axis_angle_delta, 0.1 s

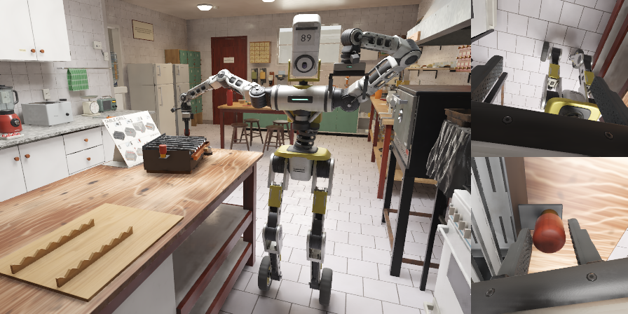R -87 -735 153, 0 0 -100, -89 -46 0, 46. L 341 216 427, 0 0 -100, 0 -100 0, 110. Base. Camera 1633 257 527, -90 -35 -27, -36 93 -1

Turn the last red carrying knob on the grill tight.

right position: 0.0 0.0 1.5; rotation: -0.21 -0.36 -0.91 0.1
base: 0.0 0.0 0.0
